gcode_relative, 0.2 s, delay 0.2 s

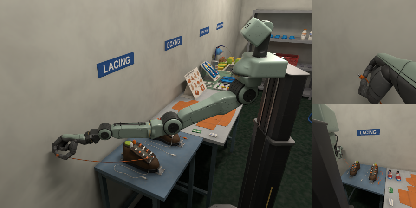R 1020 203 308, 54 51 -66, 84 -41 36, 0, tips 23 43 129, 25 68 130, 8 54 75, -14 52 67. Base. Camera 508 1066 1002, 2 -90 -43, -100 -2 -1

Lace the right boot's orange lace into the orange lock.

G91 G1 X-2.8 Y-20.8 Z29.0 A0.6 B-1.0 C-1.9 S0.0
